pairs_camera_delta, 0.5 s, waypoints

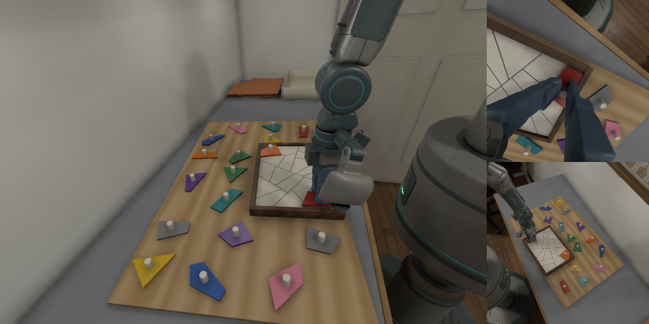R 179 79 505, 8 82 56, 1 56 -83, 12. Base. Camera 428, -8 -80 -59

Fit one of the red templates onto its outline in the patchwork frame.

position x=+3 y=+8 z=+2 rotation rx=+0.0 ry=+0.3 rz=+0.3 grip=+10 | base forward=+0 left=+0 turn_left=+0.0
